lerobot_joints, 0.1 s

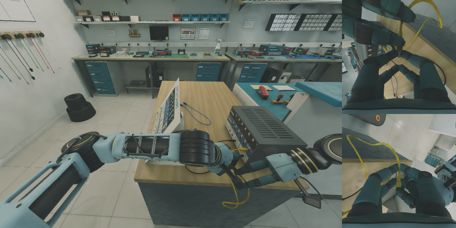R joints 111 104 -109 133 130 -71 -86, 314 -219 980, 0 74 -67, -35 63 69, 0, tips 19 -3 130, 19 6 131, -19 11 130, -19 -12 130. L joints 75 8 -77 114 52 -70 41, 369 -188 986, 31 -63 -71, -33 63 -70, 1, tips 18 9 130, 19 -8 130, -19 -5 130, -19 5 130. Torso joints 643. Base. Camera 140 0 1357, 80 2 -60, 2 -100 0
{"right_j1.pos": 111.3, "right_j2.pos": 104.1, "right_j3.pos": -109.3, "right_j4.pos": 133.4, "right_j5.pos": 129.7, "right_j6.pos": -71.4, "right_j7.pos": -86.3, "right_grip.pos": 0, "right_thumb_x.pos": 19.2, "right_thumb_y.pos": -2.7, "right_thumb_z.pos": 130.0, "right_index_x.pos": 18.6, "right_index_y.pos": 6.3, "right_index_z.pos": 131.1, "right_middle_x.pos": -18.6, "right_middle_y.pos": 10.7, "right_middle_z.pos": 130.5, "right_ring_x.pos": -18.6, "right_ring_y.pos": -12.2, "right_ring_z.pos": 130.4, "left_j1.pos": 75.4, "left_j2.pos": 8.0, "left_j3.pos": -77.4, "left_j4.pos": 113.8, "left_j5.pos": 52.3, "left_j6.pos": -70.1, "left_j7.pos": 41.3, "left_grip.pos": 1, "left_thumb_x.pos": 17.8, "left_thumb_y.pos": 8.9, "left_thumb_z.pos": 130.1, "left_index_x.pos": 18.6, "left_index_y.pos": -8.4, "left_index_z.pos": 129.8, "left_middle_x.pos": -18.6, "left_middle_y.pos": -4.6, "left_middle_z.pos": 129.9, "left_ring_x.pos": -18.6, "left_ring_y.pos": 5.0, "left_ring_z.pos": 130.0, "t1.pos": 642.6, "forward.pos": 0.0, "left.pos": 0.0, "turn_left.pos": 0.0}

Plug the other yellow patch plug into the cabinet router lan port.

{"right_j1.pos": 111.3, "right_j2.pos": 104.1, "right_j3.pos": -109.3, "right_j4.pos": 133.4, "right_j5.pos": 129.7, "right_j6.pos": -71.5, "right_j7.pos": -86.3, "right_grip.pos": 0, "right_thumb_x.pos": 18.9, "right_thumb_y.pos": 28.3, "right_thumb_z.pos": 105.5, "right_index_x.pos": 18.6, "right_index_y.pos": -39.1, "right_index_z.pos": 87.7, "right_middle_x.pos": -18.6, "right_middle_y.pos": -33.8, "right_middle_z.pos": 91.8, "right_ring_x.pos": -18.6, "right_ring_y.pos": 32.5, "right_ring_z.pos": 92.7, "left_j1.pos": 75.4, "left_j2.pos": 8.0, "left_j3.pos": -77.4, "left_j4.pos": 113.8, "left_j5.pos": 52.3, "left_j6.pos": -70.1, "left_j7.pos": 41.3, "left_grip.pos": 0, "left_thumb_x.pos": 17.8, "left_thumb_y.pos": 4.9, "left_thumb_z.pos": 129.1, "left_index_x.pos": 18.6, "left_index_y.pos": -2.4, "left_index_z.pos": 127.8, "left_middle_x.pos": -18.6, "left_middle_y.pos": 0.4, "left_middle_z.pos": 127.9, "left_ring_x.pos": -18.6, "left_ring_y.pos": 0.0, "left_ring_z.pos": 128.0, "t1.pos": 642.6, "forward.pos": 0.0, "left.pos": 0.0, "turn_left.pos": 0.0}
